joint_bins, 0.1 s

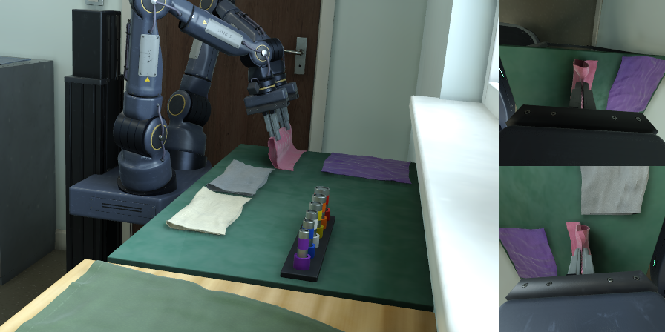R joints -74 17 -43 112 -19 52 -49, 391 -65 860, 30 0 -95, -95 0 -30, 2. L joints -25 10 9 114 -33 57 -40, 392 93 859, 30 0 -96, 96 0 30, 2. Torso joints 312. Base. Camera 677 -1730 1206, -20 95 -25, 97 22 6

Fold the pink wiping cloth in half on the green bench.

119 125 123 136 122 122 137 0 125 124 129 137 121 123 138 10 128 128 128 128
